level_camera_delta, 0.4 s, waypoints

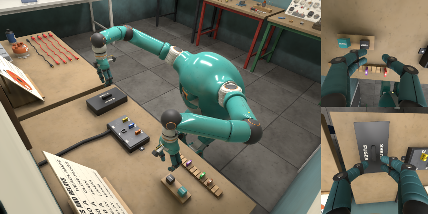R -266 689 995, 5 100 -6, 70 -8 -71, 27, tips 0 -23 146, 12 22 147, -12 22 147. L 73 739 518, 3 100 -4, -67 5 74, 34, tips 0 26 145, 12 -25 146, -12 -25 147. Base. Camera 1641, 4 65 76, 100 -6 0

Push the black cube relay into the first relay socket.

R500500500500500500501t500500500i500500500m500500500 L520500474500500500500t500500500i500500500m500500500 B500500500
